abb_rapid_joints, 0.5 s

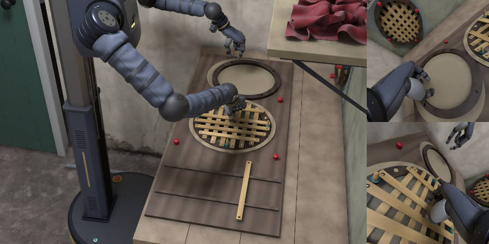R joints 50 19 -87 76 69 -35 -36, 489 38 36, 15 -1 -99, 7 100 0, 9, tips 15 30 124, 16 63 125, 7 45 63, -10 43 56, -22 41 53. L joints -6 49 -7 110 35 -57 20, 468 362 124, 0 0 -100, -100 6 0, 12, tips 15 -28 124, 15 -66 126, 6 -44 74, -10 -40 66, -21 -39 60. Torso joints 860. Base. Camera 541 -1525 1285, -12 76 -63, 99 15 -1
T_ROB_R: MoveAbsJ [50.4,19.2,-87.3,76.1,69.3,-35.5,-36.1], vmax, fine, tool0;
T_ROB_R: g_MoveTo 8.9;
T_ROB_R: Set_thumb [15.0,30.0,123.7];
T_ROB_R: Set_index [15.7,63.1,125.3];
T_ROB_R: Set_middle [6.6,44.6,62.5];
T_ROB_R: Set_ring [-9.9,43.3,56.4];
T_ROB_R: Set_little [-21.7,40.5,52.6];
T_ROB_L: MoveAbsJ [-5.9,49.0,-7.1,110.0,35.3,-57.0,19.5], vmax, fine, tool0;
T_ROB_L: g_MoveTo 11.8;
T_ROB_L: Set_thumb [15.2,-28.2,124.3];
T_ROB_L: Set_index [15.4,-66.0,125.9];
T_ROB_L: Set_middle [6.4,-43.9,73.9];
T_ROB_L: Set_ring [-9.9,-40.5,66.2];
T_ROB_L: Set_little [-21.4,-38.9,59.5];
Set_torso [860.1];
Set_base [0.0,0.0,0.0];

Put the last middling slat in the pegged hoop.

T_ROB_R: MoveAbsJ [52.1,24.8,-86.7,84.5,62.6,-37.1,-23.7], vmax, fine, tool0;
T_ROB_R: g_MoveTo 9.5;
T_ROB_R: Set_thumb [15.0,28.9,123.7];
T_ROB_R: Set_index [14.8,65.3,125.3];
T_ROB_R: Set_middle [6.6,43.2,70.4];
T_ROB_R: Set_ring [-9.8,40.2,63.6];
T_ROB_R: Set_little [-21.4,38.9,58.4];
T_ROB_L: MoveAbsJ [-6.0,48.9,-7.2,110.0,35.2,-56.9,19.6], vmax, fine, tool0;
T_ROB_L: g_MoveTo 11.9;
T_ROB_L: Set_thumb [15.0,-28.1,124.3];
T_ROB_L: Set_index [15.0,-66.2,125.9];
T_ROB_L: Set_middle [6.3,-44.1,73.6];
T_ROB_L: Set_ring [-9.9,-40.5,65.6];
T_ROB_L: Set_little [-20.6,-39.0,59.0];
Set_base [-0.1,0.0,0.0];
